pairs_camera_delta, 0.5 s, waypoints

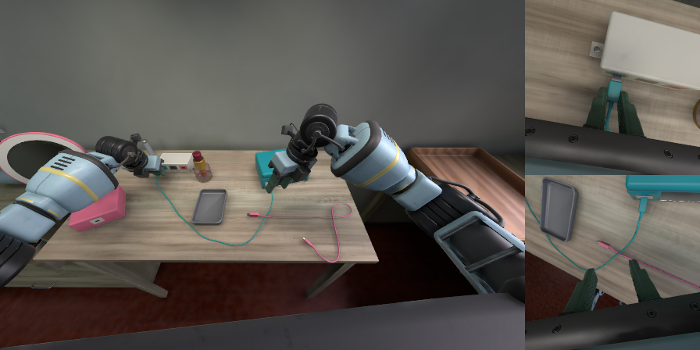R 42 31 499, -35 64 69, 80 -18 57, 46. L -409 -10 694, 0 29 96, 100 1 0, 16. Base. Head -5 47. Camera 535, 0 -68 -73

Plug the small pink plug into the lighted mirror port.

R: position x=+74 y=+115 z=-15 rotation rx=+21.1 ry=+4.6 rz=-14.6 | L: position x=+0 y=+1 z=+5 rotation rx=+0.1 ry=-0.1 rz=+0.0 grip=-16 | base forward=+0 left=+0 turn_left=+0.0
